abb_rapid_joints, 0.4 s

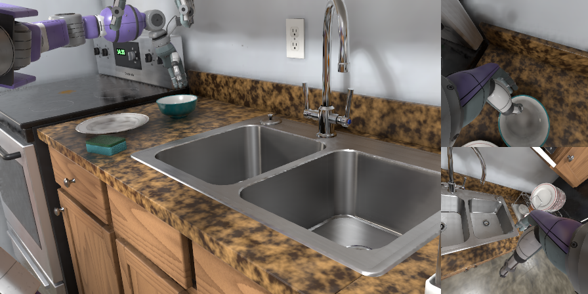R joints 145 35 -79 106 -95 98 -111, 488 -78 1230, 0 0 -100, 100 0 0, 96, tips 15 -12 123, 21 106 124, 4 106 125, -13 107 122. L joints 102 96 -76 56 94 -73 60, 346 716 987, 31 -46 -83, -1 -88 48, 36, tips 15 -21 124, 21 -72 126, 4 -72 125, -12 -73 122. Torso joints 423. Camera 687 -782 1261, -14 94 -32, 99 12 -7
T_ROB_R: MoveAbsJ [145.0,35.4,-79.0,105.7,-95.2,97.6,-110.7], vmax, fine, tool0;
T_ROB_R: g_MoveTo 96.0;
T_ROB_R: Set_thumb [15.0,-12.0,123.1];
T_ROB_R: Set_index [21.1,105.6,124.2];
T_ROB_R: Set_middle [3.9,106.3,125.3];
T_ROB_R: Set_ring [-12.5,106.7,121.6];
T_ROB_L: MoveAbsJ [102.3,95.6,-76.2,56.0,93.7,-72.9,59.8], vmax, fine, tool0;
T_ROB_L: g_MoveTo 36.0;
T_ROB_L: Set_thumb [15.2,-21.0,124.1];
T_ROB_L: Set_index [20.9,-72.0,125.6];
T_ROB_L: Set_middle [4.1,-72.0,125.3];
T_ROB_L: Set_ring [-12.4,-73.1,121.7];
Set_torso [422.9];

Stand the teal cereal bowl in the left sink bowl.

T_ROB_R: MoveAbsJ [144.7,35.5,-79.2,105.9,-95.4,97.3,-110.6], vmax, fine, tool0;
T_ROB_L: MoveAbsJ [109.1,96.0,-83.9,53.9,93.4,-72.5,60.6], vmax, fine, tool0;
T_ROB_L: g_MoveTo 35.9;
T_ROB_L: Set_thumb [15.2,-21.0,124.0];
T_ROB_L: Set_middle [4.0,-72.0,125.4];
Set_torso [424.9];
